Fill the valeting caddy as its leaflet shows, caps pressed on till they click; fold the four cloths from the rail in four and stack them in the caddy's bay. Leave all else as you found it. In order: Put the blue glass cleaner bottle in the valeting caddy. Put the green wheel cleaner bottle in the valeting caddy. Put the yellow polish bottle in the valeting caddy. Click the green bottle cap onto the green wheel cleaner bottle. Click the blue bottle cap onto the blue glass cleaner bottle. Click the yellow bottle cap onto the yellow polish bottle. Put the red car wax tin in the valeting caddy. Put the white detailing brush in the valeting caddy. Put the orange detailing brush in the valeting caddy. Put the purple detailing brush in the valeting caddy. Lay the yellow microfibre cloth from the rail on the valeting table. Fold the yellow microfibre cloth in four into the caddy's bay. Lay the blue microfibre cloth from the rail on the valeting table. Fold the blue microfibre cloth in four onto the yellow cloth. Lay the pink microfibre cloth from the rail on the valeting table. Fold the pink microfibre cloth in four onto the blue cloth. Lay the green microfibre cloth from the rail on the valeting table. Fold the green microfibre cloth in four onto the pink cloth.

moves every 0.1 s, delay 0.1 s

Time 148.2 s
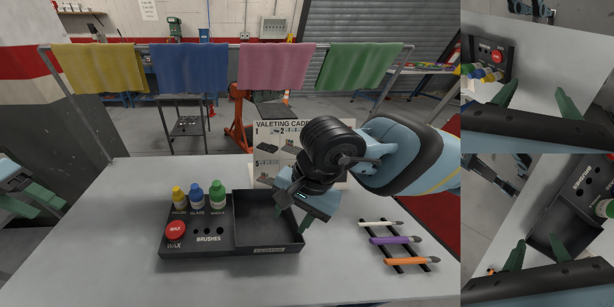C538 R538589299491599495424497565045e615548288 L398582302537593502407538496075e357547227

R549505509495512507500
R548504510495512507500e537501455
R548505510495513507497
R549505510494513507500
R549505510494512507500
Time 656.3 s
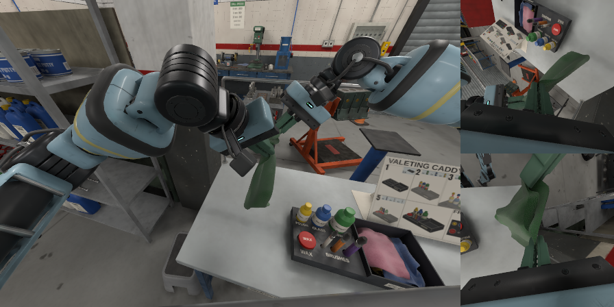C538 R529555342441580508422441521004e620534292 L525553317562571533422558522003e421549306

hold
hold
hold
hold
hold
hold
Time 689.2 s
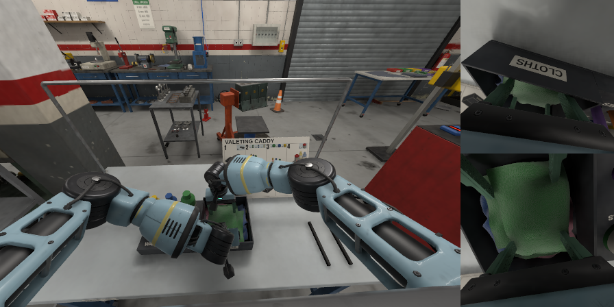C538 R493654344507599491400506495089e550570311 L496653319503587549400506495088e424574303

R500480500500500501500 L500481501500500501500
R500481500500500501500 L500480500500500501500e501485504
R500479500500500501500 L500479499500500501500
R500478499500500501500 L501477499500500501500
R501476499500500502500 L501477499500500502500
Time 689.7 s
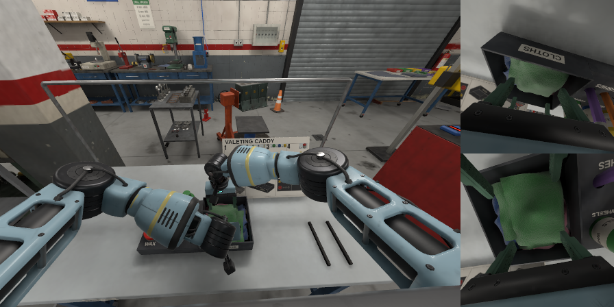C538 R493643344505600492400504495089e554563313 L496642319502587549400505495088e423567305

R501476498 L501476499
R501474498499500501500 L501474499500500502500e502482503
R501473498499500501500 L501473498e502480502
R501474498500500502500 L501474498500500501500
R500478498 L501478498500500501500
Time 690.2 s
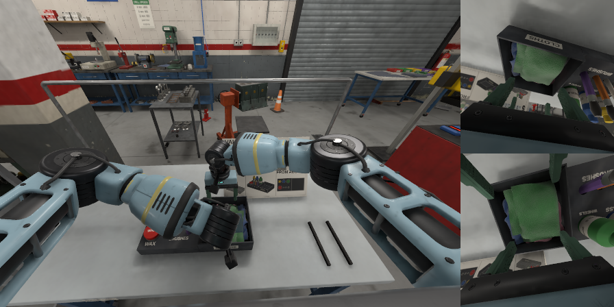C538 R494629343502600491400502495089e559555314 L496629318499587549400502495088e424558306

R500485498 L500485498
R500491499 L500490499500500501500
R500495500
L500499500
R500500500
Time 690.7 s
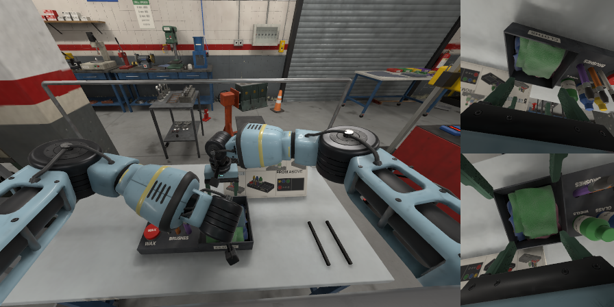C538 R494622343501600492400500495089e561551315 L496621318498587549400500495088e424554307

hold
R500501500500500501496
R501504500 L500499497
R504508499500500500489 L501499494
R507514497 L501498488
R509519496501500500489 L501496483
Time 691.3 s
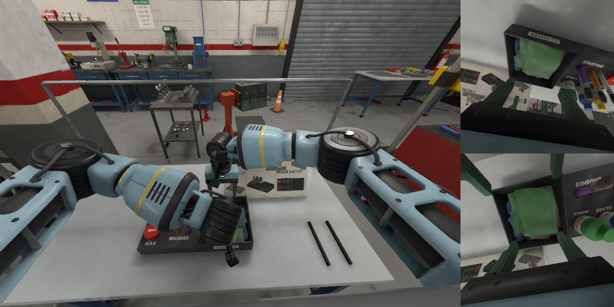C538 R494624343500600492400500495073e562552315 L496621317497587549400500495088e424554307

R510522496502500500500 L502496480e506498502
R510522496502500500492 L502496481e507497502
R509521496 L501496484e506499501
R508520495501500500500 L501497486e505500501
R507519494 L501498487e505500501
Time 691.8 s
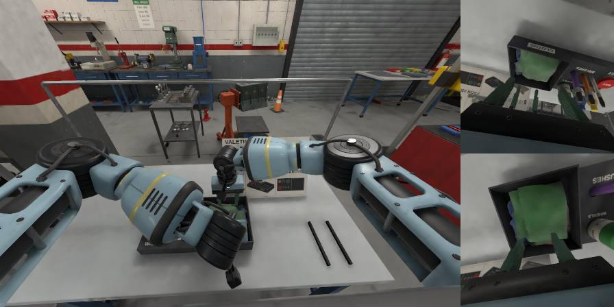C538 R499634341500600494400500495054e567557314 L497619307497587549400500495088e427554307

R506519493500500500495 L501498488499500500500e505501501
R505517494 L501497491e504500501
R505516494 L500498492
R503513496 L500499494
R502512497 L500499497
